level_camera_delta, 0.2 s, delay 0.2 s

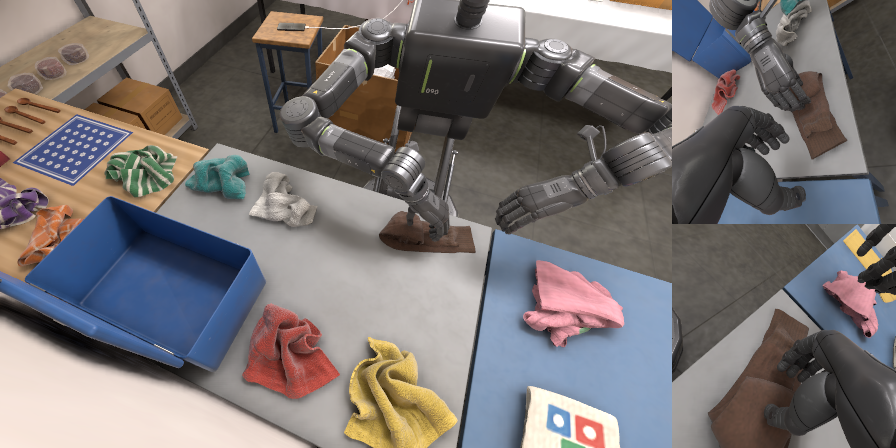R 222 688 445, -10 99 2, 97 10 -21, 42, tips 15 18 124, 21 75 126, 4 76 125, -12 76 122, -28 78 110. L 408 587 398, 0 100 0, 100 0 1, 55, tips 14 -12 125, 21 -82 125, 4 -82 126, -13 -82 122, -28 -85 109. Base. Camera 1514, 0 84 54, 100 0 0

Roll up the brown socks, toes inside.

R500516500500500500499t500500500i500500500m500500500r500500500l500500500 L500500500500500500501t500500500i500500500m500500500r500499500l500500500 B500500500
